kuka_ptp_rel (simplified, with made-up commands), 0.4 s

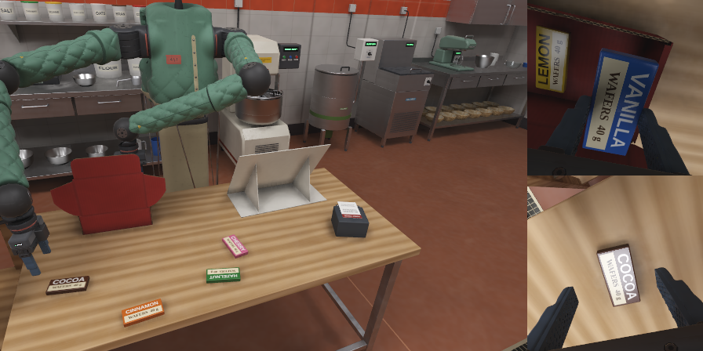R joints 83 49 -109 67 100 -63 -69, 905 -510 116, 1 9 -100, -100 9 0, 79. L joints 87 -1 -113 102 76 -69 108, 558 -259 154, 9 0 -100, -2 100 0, 49. Torso joints 851. Base. Camera 1794 -157 841, -83 29 -48, 30 95 6

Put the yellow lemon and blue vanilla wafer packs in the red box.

L: PTP_REL {A1 -0.45, A2 -0.57, A3 -0.06, A4 -0.85, A5 -0.14, A6 0.05, A7 -0.15}
L: GRIP(44.3)
